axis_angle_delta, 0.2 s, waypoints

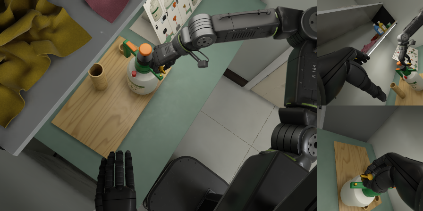R 493 -215 274, 1 0 -100, 63 77 0, 10, tips 13 28 104, 20 52 105, 5 50 105, -8 35 47, -18 35 43. L 361 120 537, 37 -44 -82, -53 63 -57, 81, tips 13 10 103, 18 -89 104, 3 -90 105, -11 -90 102, -24 -88 86. Base. Camera 347 113 1039, 10 -28 -96, -80 -60 9

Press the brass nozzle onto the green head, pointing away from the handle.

right position: -0.3 -0.4 -3.0; rotation: 0.04 0.08 1.00 3.0; gripper: 0.0; thumb: 0.1 1.8 -0.7; index: -0.1 -0.8 -0.3; middle: 0.0 -0.9 -0.4; ring: 0.0 -0.1 0.1; little: 0.0 0.0 0.0
left position: 0.0 0.0 0.0
base: 0.0 0.0 0.0
